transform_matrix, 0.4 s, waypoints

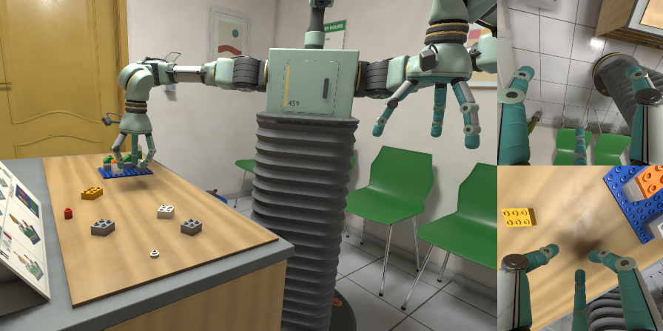R 310 -485 83, 1 -5 -100, -92 39 -3, 44, tips 0 -45 147, 20 12 147, -20 11 147. L 482 226 249, 0 0 -100, 0 -100 0, 142, tips 0 82 147, 71 -41 147, -71 -41 147. Base. Camera 1067 28 298, -95 -21 -23, -22 97 6
right matrix: -0.389 -0.921 0.013 0.310 -0.921 0.388 -0.047 -0.485 0.038 -0.031 -0.999 0.083; gripper: 0.044; thumb: 0.000 -0.045 0.147; index: 0.020 0.012 0.147; middle: -0.020 0.011 0.147
left matrix: 1.000 0.000 -0.002 0.482 0.000 -1.000 0.002 0.226 -0.002 -0.002 -1.000 0.249; gripper: 0.142; thumb: 0.000 0.082 0.147; index: 0.071 -0.041 0.147; middle: -0.071 -0.041 0.147
base: 0.000 0.000 0.000

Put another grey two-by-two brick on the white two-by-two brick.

right matrix: -0.112 -0.994 0.004 0.460 -0.994 0.112 -0.018 -0.422 0.018 -0.006 -1.000 0.080; gripper: 0.045; middle: -0.019 0.011 0.147
left matrix: 1.000 0.000 -0.002 0.481 0.000 -1.000 -0.001 0.226 -0.002 0.001 -1.000 0.250
